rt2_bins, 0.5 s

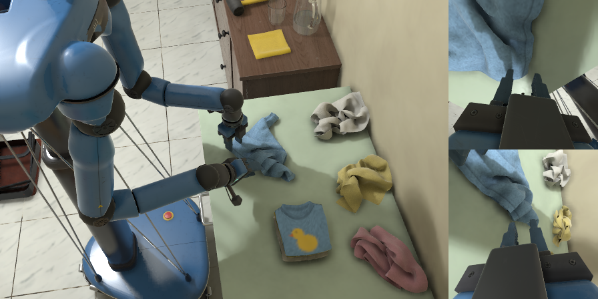R 441 -61 882, 70 41 -58, 64 0 77, 26. L 392 77 852, 0 0 -100, -80 -60 0, 37. Base. Camera 297 -898 2172, 4 58 -81, 99 -13 -5

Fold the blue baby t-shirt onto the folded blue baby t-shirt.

0 133 132 113 94 106 157 185 135 119 118 128 128 126 156 128 128 128
